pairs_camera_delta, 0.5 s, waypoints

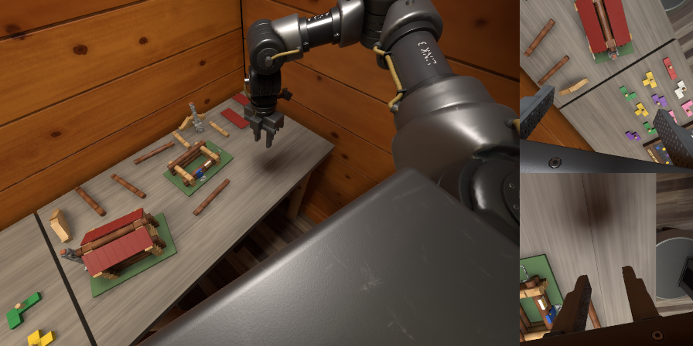R 11 -105 677, 0 58 82, 78 51 -36, 36. L -496 5 285, 0 57 82, 0 82 -57, 110. Base. Camera 1500, 0 -57 -82

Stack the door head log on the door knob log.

R: position x=+0 y=+0 z=+0 | L: position x=+0 y=+0 z=+0 | base forward=+0 left=+0 turn_left=-14.8
